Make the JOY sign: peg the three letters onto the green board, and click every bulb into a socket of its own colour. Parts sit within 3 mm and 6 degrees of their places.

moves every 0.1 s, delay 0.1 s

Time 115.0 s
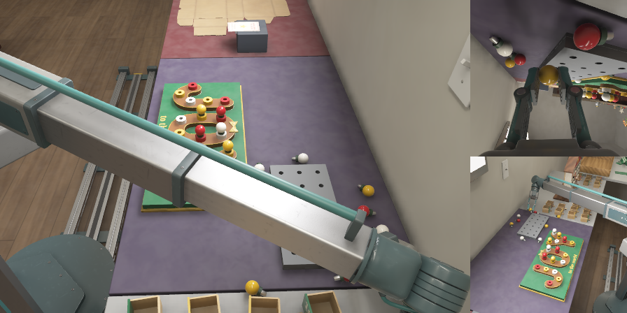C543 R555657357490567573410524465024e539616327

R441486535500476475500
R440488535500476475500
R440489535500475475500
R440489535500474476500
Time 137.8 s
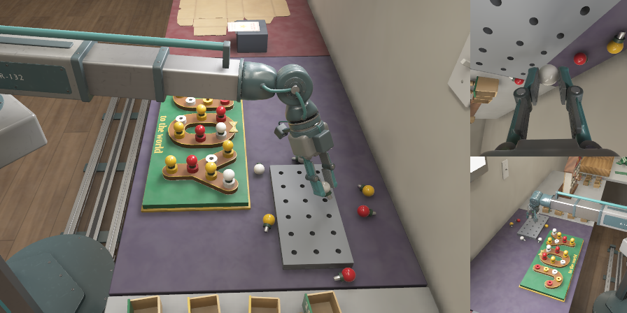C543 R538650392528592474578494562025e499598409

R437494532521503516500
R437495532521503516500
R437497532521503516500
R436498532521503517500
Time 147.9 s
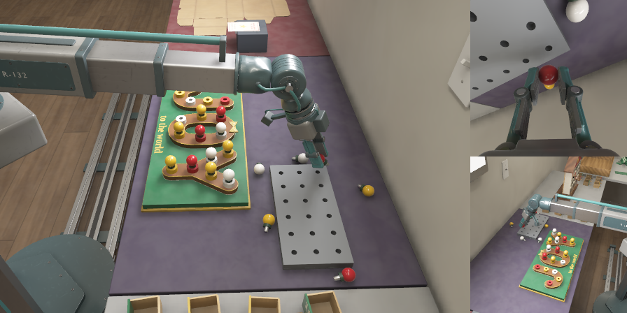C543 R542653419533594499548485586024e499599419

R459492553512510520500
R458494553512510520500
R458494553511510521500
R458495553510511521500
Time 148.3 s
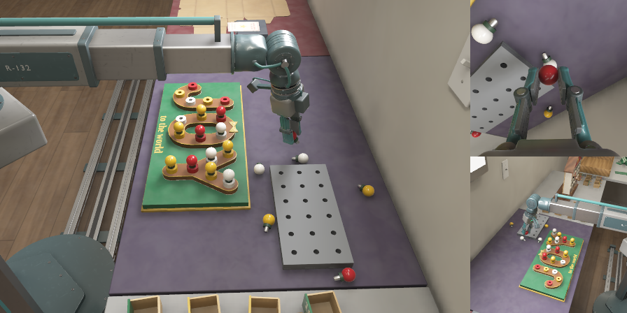C543 R530651435514599508560486579024e497594429

R458495553509511521500
R458496553509511521500
R458497553508511521500
R458498553508511522500
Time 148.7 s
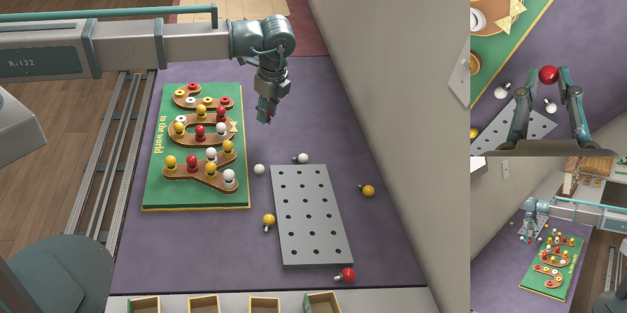C543 R515649453491598517572494569024e495593440

R458499553507510522500
R459500552507510522500
R461501549506509521500
R465502545505508520500
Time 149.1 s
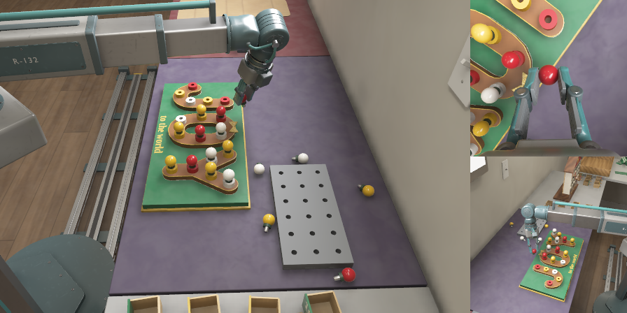C543 R499649472467590527580511559024e494596450

R472505536503506516500
R480507526502505511500
R489506515501503506500
R495503507
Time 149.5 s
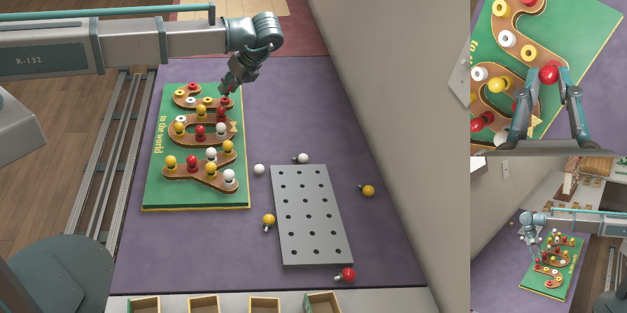C543 R493651481458585531581520555024e492601457

hold
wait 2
R501502499
R501503498
R501505498
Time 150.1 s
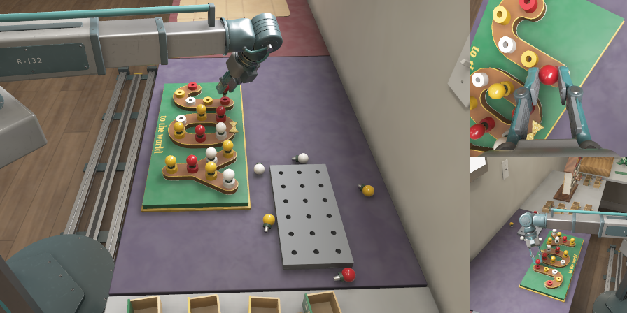C543 R492651481458585531581520555024e492602457

R501507499
R501509500
R500511500
R499512500
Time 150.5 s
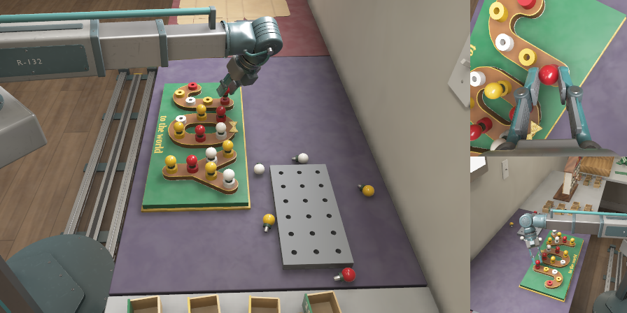C543 R493654481458585531581520555024e493604457

R499512501
R499510501
R499511502
hold
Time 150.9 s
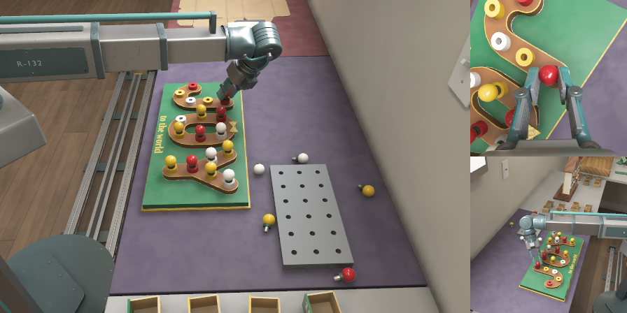C543 R493656481457585532581520556024e493606456

hold
R499507501
R500504500
R500500500
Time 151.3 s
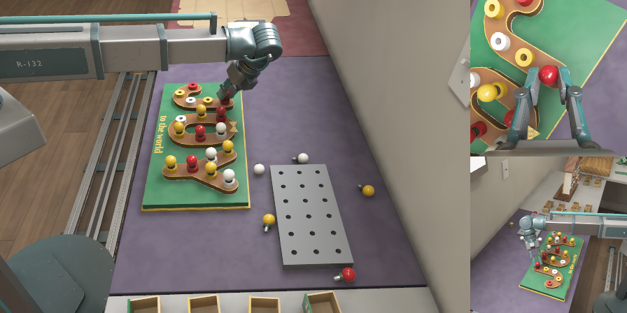C543 R493656481457584532581520556024e493606456

R501498500
hold
hold
R500498499
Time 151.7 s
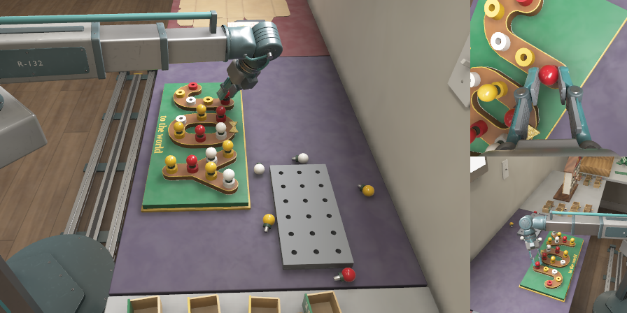C543 R493656481457585531581520555024e493605457

hold
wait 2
R500501500
R500502500500500500515
hold
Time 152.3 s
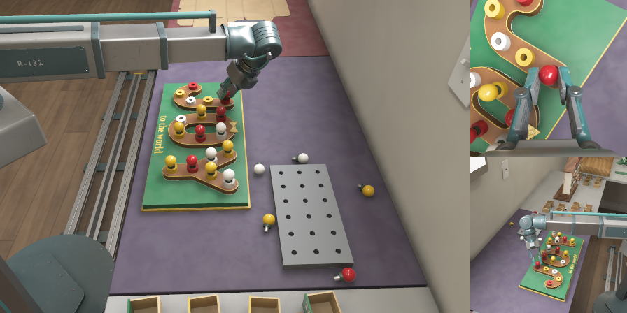C543 R493656481458585532581519555024e493605456

hold
hold
hold
hold
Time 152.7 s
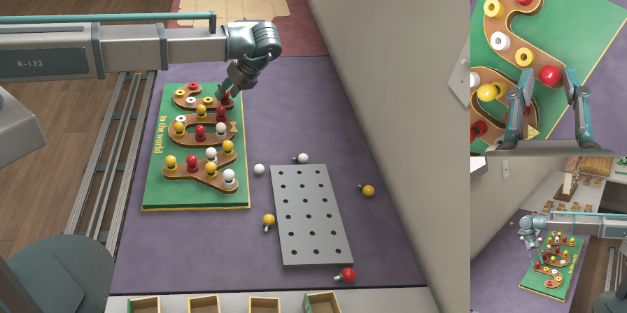C543 R493656481458585532581519555039e493605456

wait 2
R500491500
R502483498499501500500
R510478489496504499500
R520481478492508498500
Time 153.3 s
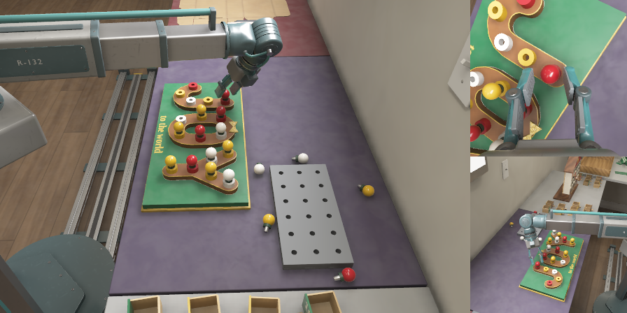C543 R494650479459586531582520553039e493601456

R532489465488513496500
R541498455485517494516
R546505449483520493500
R547509447483521492500
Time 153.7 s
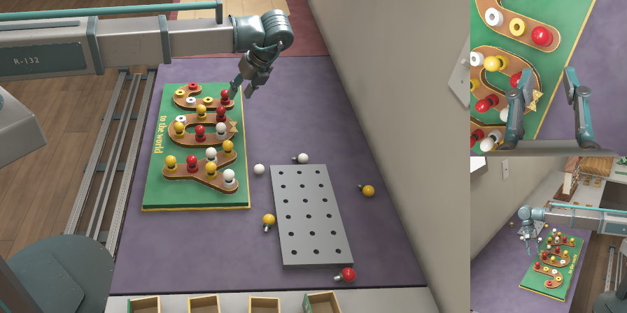C543 R508650464470593522592522531050e499596448

R548511448484522491500
R547513448485522491500
R548514448486522490500
R547515448487522490500
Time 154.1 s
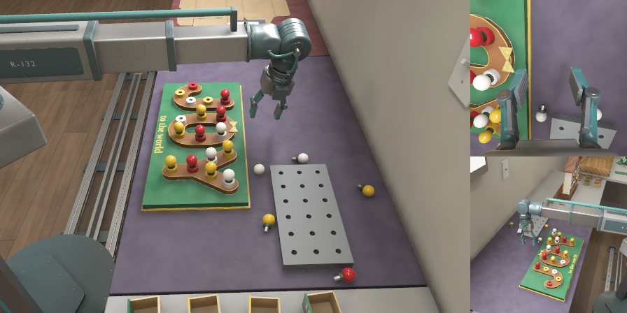C543 R523653449483598513598516506055e507597438

R544515451488521489500
R540514456489519490500
R532512465492515491500
R524509474494510494500
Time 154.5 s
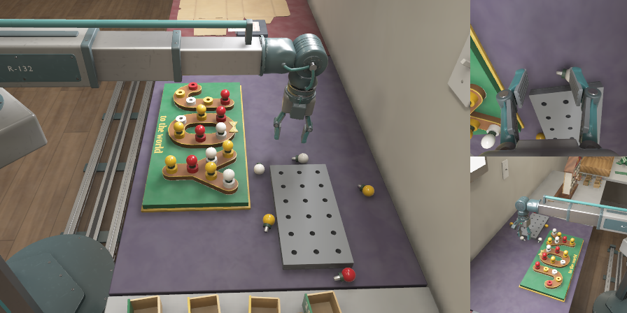C543 R537658433496600503598504482055e514600430

R514505484497506496500
hold
hold
R500500500
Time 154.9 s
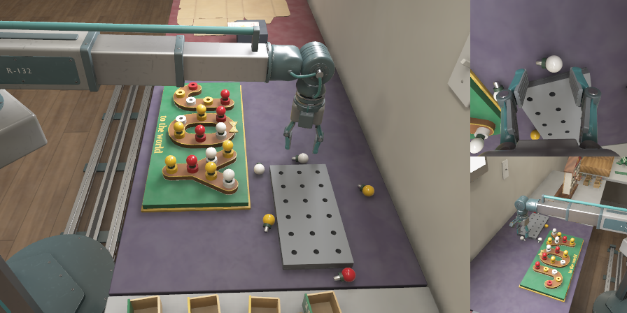C543 R540659429500600500597500477055e515601428

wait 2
R500508500
R500515500
R500521500
R500521500
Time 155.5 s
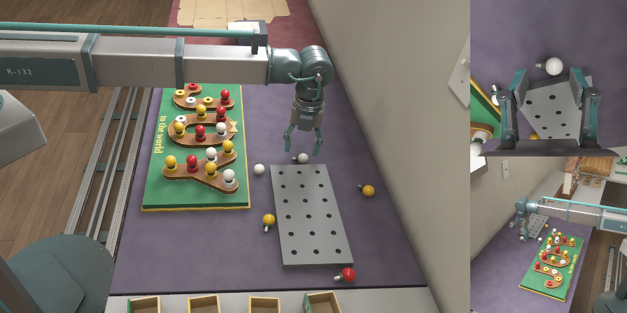C543 R540663429500600500597500477055e515605428

R500519500
R500515500
R500511500
R500507500
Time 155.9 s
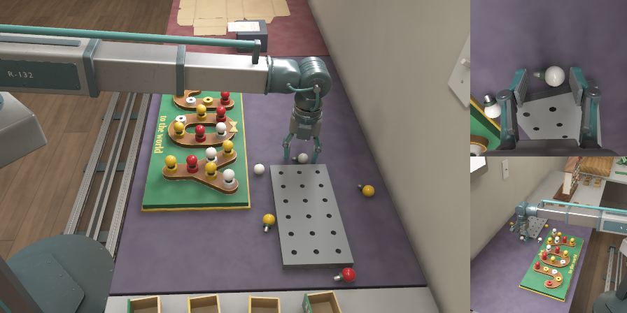C543 R540669429500600500597500477055e516610428

R500504500
hold
R500501500500500500460
R500500500500500500460
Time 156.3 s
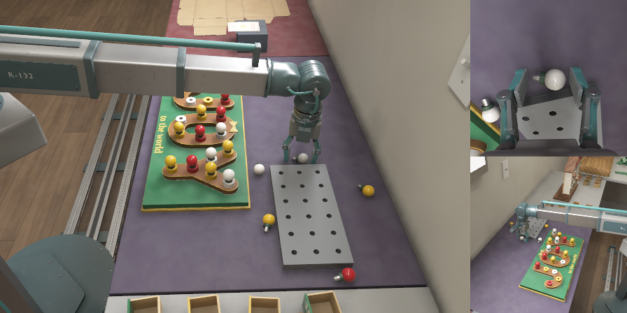C543 R540670429500600500597500477054e516610428

R500500500500500500460
R500500500500500500460
R500500500500500500460
hold
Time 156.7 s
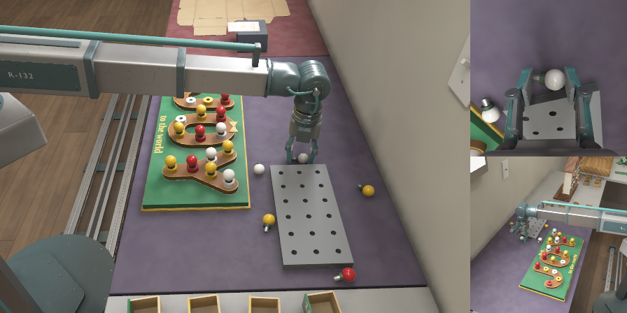C543 R540670429500600500597500477040e516610428

hold
hold
R500494500
R499488500500501500500
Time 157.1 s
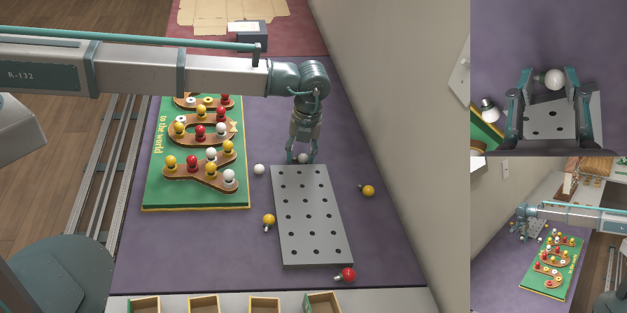C543 R540669429500600500597500477040e516610428

R496481502500507500500
R491479503500515500500
R483481507500524500500
R476486510500530500500
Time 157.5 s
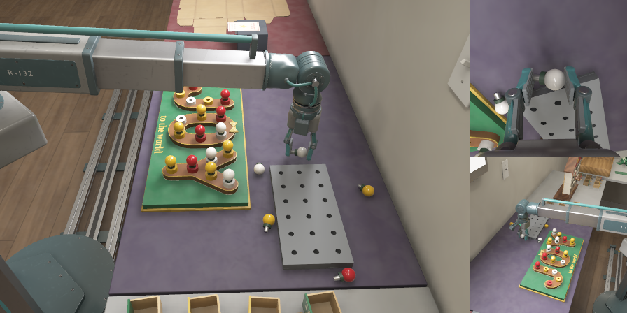C543 R537662430500600500591500459040e513604428

R470495513500533500500
R468503513500534500500
R471510511500533501500
R475514510500530501500
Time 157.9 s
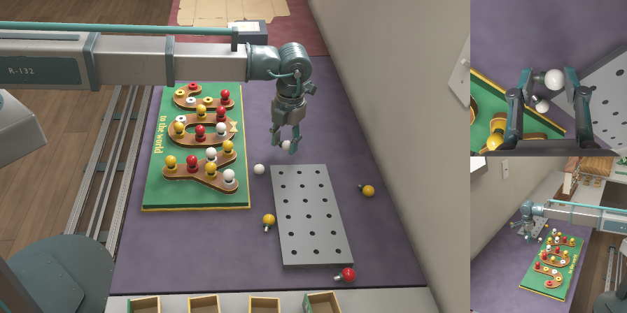C543 R527663434500600500572500430040e503604432

R482516507500523501500
R488516505500517500500
R494514502
R498511501
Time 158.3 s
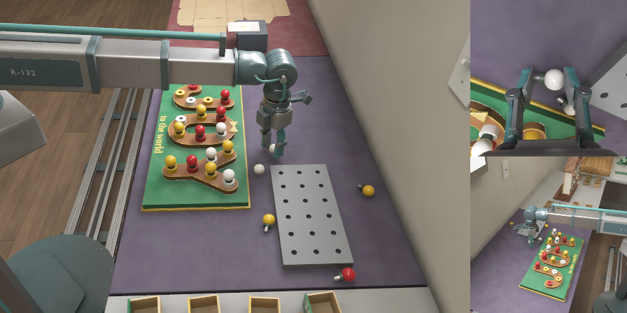C543 R522668436500600500554500416040e498609434

R500507500
hold
R500501500
hold
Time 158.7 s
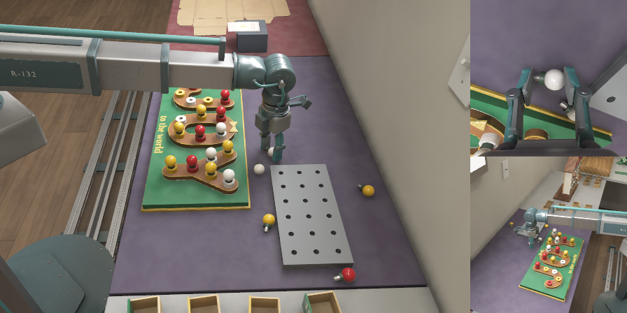C543 R522670436500600500553500415040e498610434

hold
R500500500500500500515
hold
hold
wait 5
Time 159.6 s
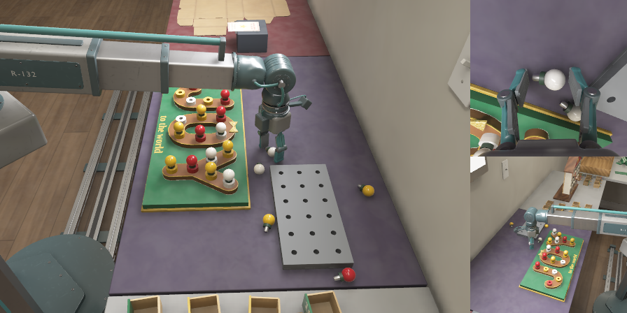C543 R522670436500600500553500415055e498610434

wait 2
R500491500
R500483500501501500500
R500481500503507502500
R500484499505513504500
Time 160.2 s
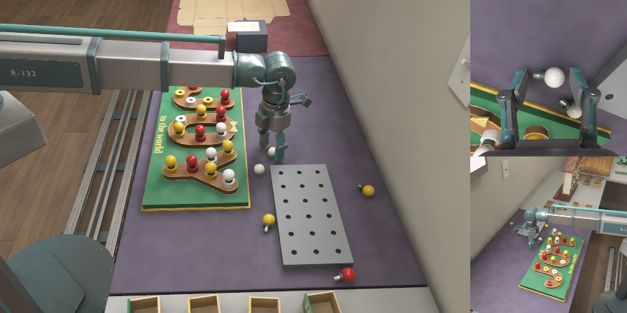C543 R522666436500600501553501415055e498607433

R501489499508520506500
R501490499509525509484
R501491499510529511500
R501492498510530512500
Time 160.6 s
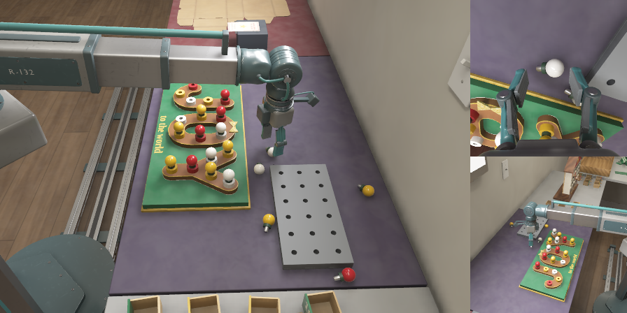C543 R523662436493599510530512405055e502604427

R501492498510529513500
R501492498509529514500
R502492497508528516500
R502492497507528517500
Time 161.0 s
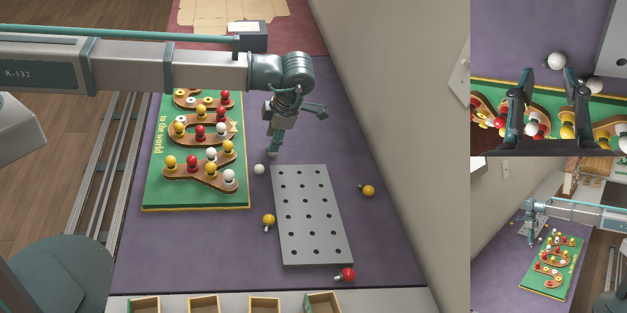C543 R523660435484595525493524403039e508604420

R502493496507527518500
R502493497506527519500
R503493496505527520500
R503494495505526521500
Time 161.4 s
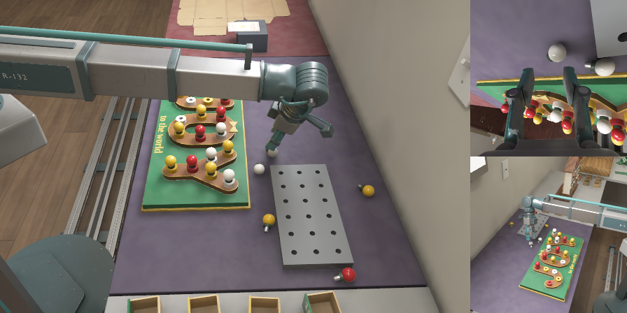C543 R524657434475588539457526414039e514605412

R503496494504525521500
R504499494504524522500
R503502495503522522500
R503506497502519520500
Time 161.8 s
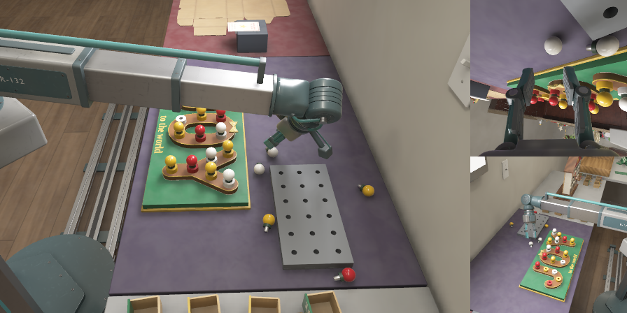C543 R525656432467579552428515432039e519609404

R501508497501515516500
R501508499501510512500
R500505500501506507500
R500503500
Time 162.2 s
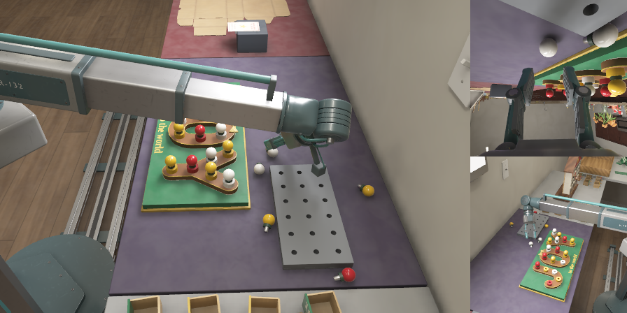C543 R525658431462571560416500446039e522615400

hold
hold
hold
R500507502500499500500
R499514504
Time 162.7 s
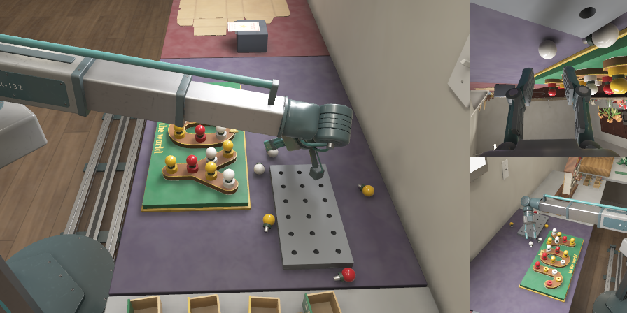C543 R525659431462570560415500447039e522616400

R498519506
R497520506
R497517505
R497515504
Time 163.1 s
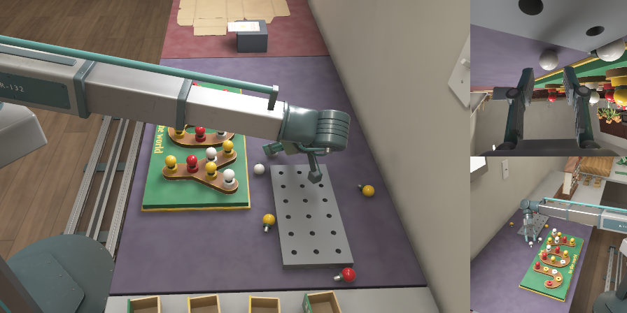C543 R524665433461570560416500446039e522621402

R498511503
R499507502
hold
R500501500
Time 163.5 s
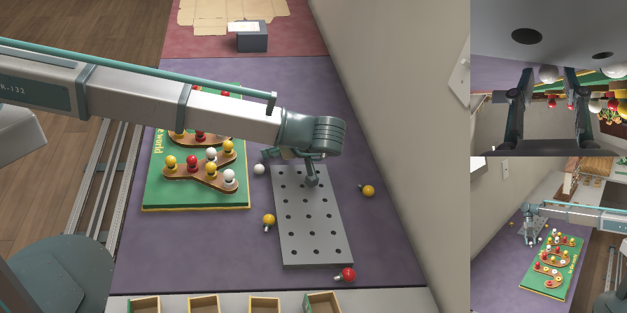C543 R524668434461570560416500446039e521624402

R500500500500500499461
hold
hold
hold
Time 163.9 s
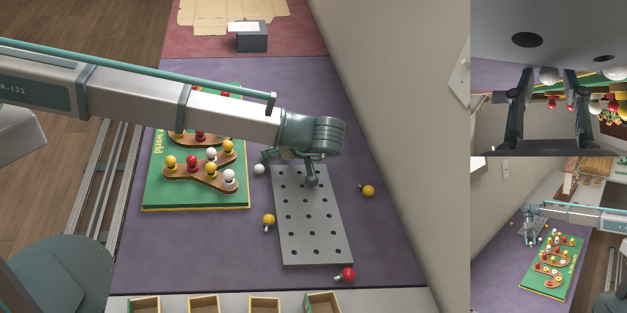C543 R524669434462571560416501446038e521624403

hold
hold
hold
hold
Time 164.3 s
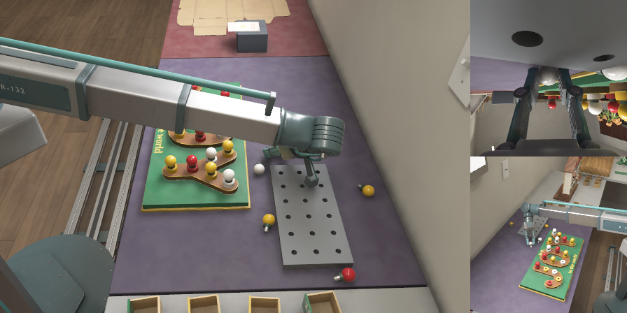C543 R524668434462571560416501446025e521624403

hold
hold
R500491500
R498482500499500500500
R492471503493500498500
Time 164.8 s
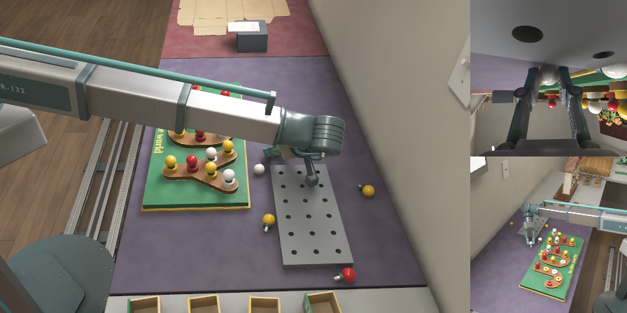C543 R524666434462571560416500446024e521622403

R484466507486501496500
R470464513479503493500
R458464518474504491500
R449468523471505489500
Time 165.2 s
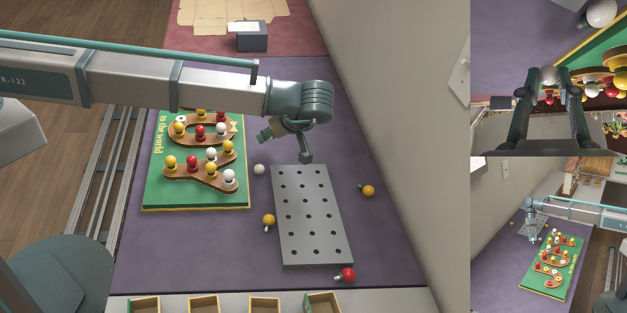C543 R515654438469584544414495449024e508605413

R445473525469505488500
R443478525469505487500
R441482526470505487500
R440485526470506487500
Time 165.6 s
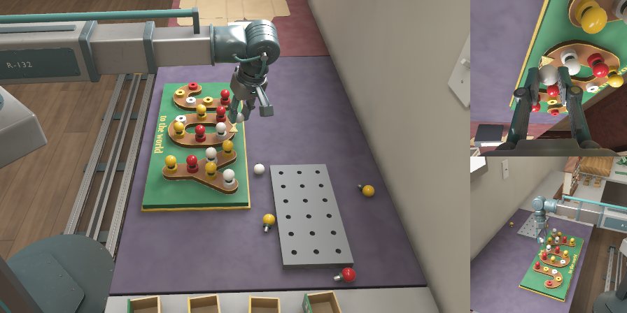C543 R496646446484598512410491457024e480591436

R440489526471506486500
R440494526471506485500
R440500526472505485500
R445508524473505485500
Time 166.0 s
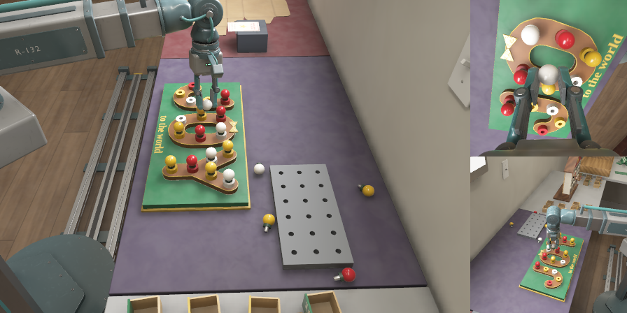C543 R475643455501597478406494466024e451589459

R453515521476505487500
R467521515481504489500
R480522509487503492500
R491516504
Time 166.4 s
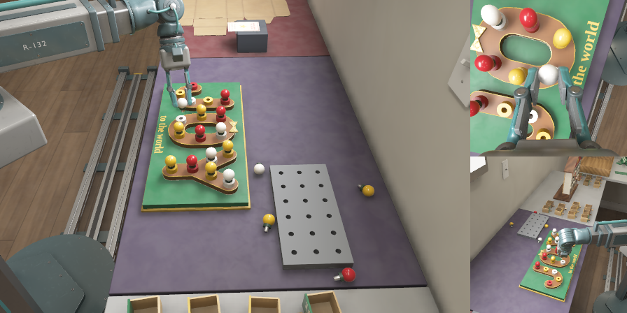C543 R462649461513588454404500471024e433598474

hold
hold
R500501500500500500500
hold
hold
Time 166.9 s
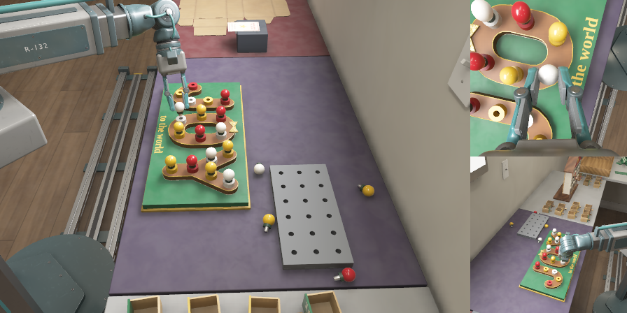C543 R461651461514587452404501472024e432600475

R500501500
R500503500
R500505500
R500507500
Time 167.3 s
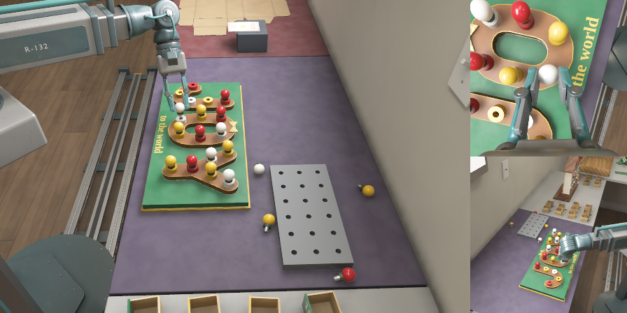C543 R461652461514586452404500472024e432601475

R500509500
R500511500
R500512499
R500512499
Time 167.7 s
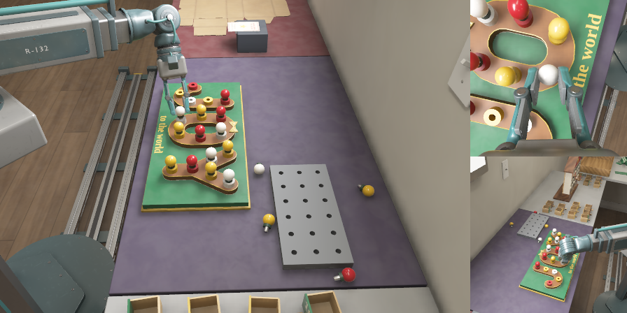C543 R461656461515586452404501472024e432604475

R500510498
R501512498
hold
hold
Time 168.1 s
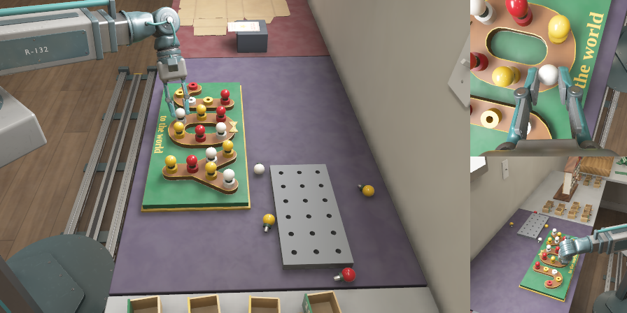C543 R461656461515586451404501472024e432605475

R501508498
R500504499
R500501500
R500499500
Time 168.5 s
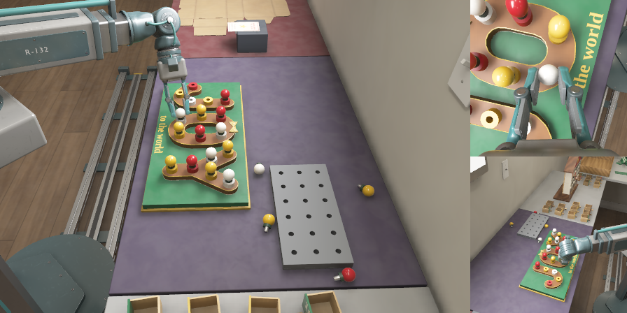C543 R461656461515586451404501472024e432605475

R500498500
hold
hold
hold
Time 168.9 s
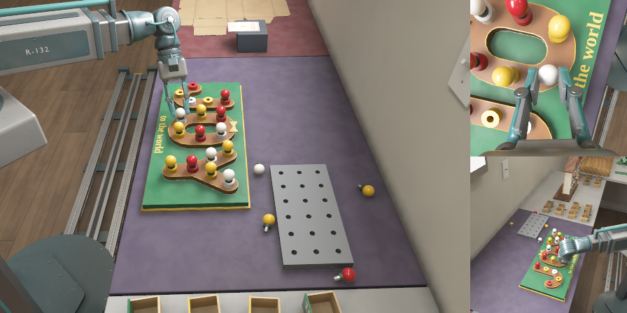C543 R461656461514587452404500472024e432604475

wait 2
R500500500
R500501500500500500514
hold
R500501500
hold
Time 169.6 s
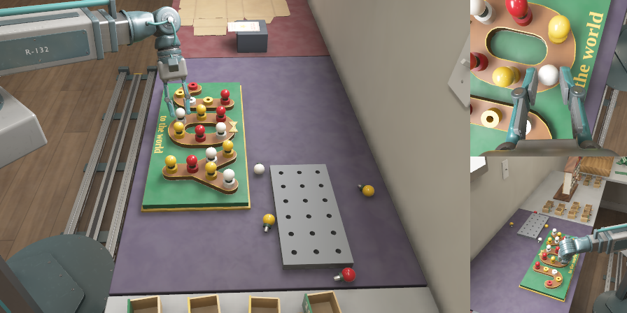C543 R461656461514587452404500472039e432604475

hold
hold
R500491500
R501483499500499501500
R509476493502494504500
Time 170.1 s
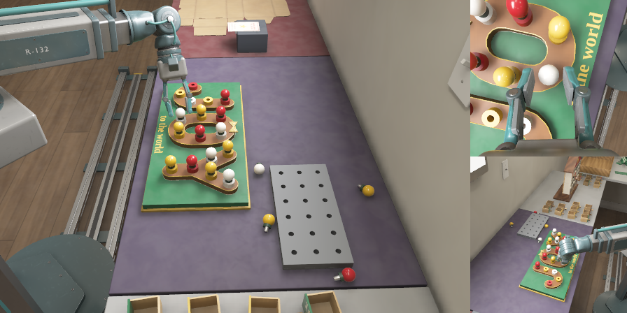C543 R461654461514587452404500472039e432602475

R518476486503488507500
R531479476506481511500
R540484468507477514517
R547489463508473515500
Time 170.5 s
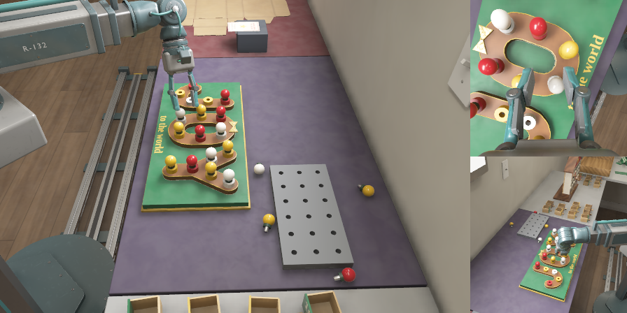C543 R472646453511592462413490451040e441594466

R550493462509471514500
R550498462509470513500
R549501461510470512500
R549504461510470511500
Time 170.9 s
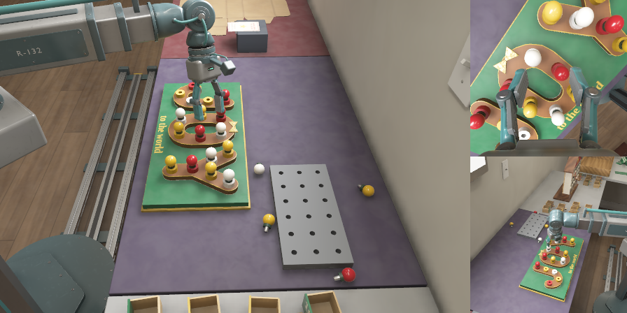C543 R487645442508596474434485426056e458591450

R549507462510470510500
R548512463510469508500
R547517464510469507500
R541522467510471506500
